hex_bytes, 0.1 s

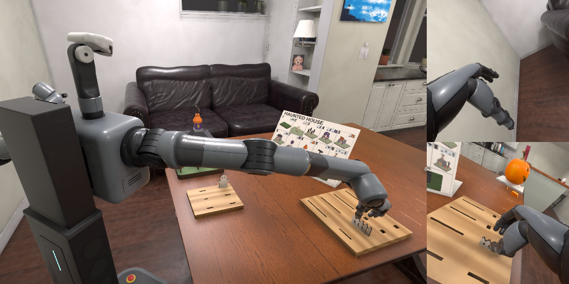R 544 579 658, 0 97 26, 93 -10 35, 27, tips 16 25 123, 25 68 125, 6 68 124, -13 40 67. L -914 400 1255, -24 94 25, 64 34 -69, 96, tips 17 13 122, 29 -106 123, 6 -107 125, -18 -107 121. Base. Camera 673, 0 42 91, 100 -1 0

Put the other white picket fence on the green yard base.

800800800800800800B96800800800800800800800800800800800800800800800800800800000800800800800800800800800800800800800800800800
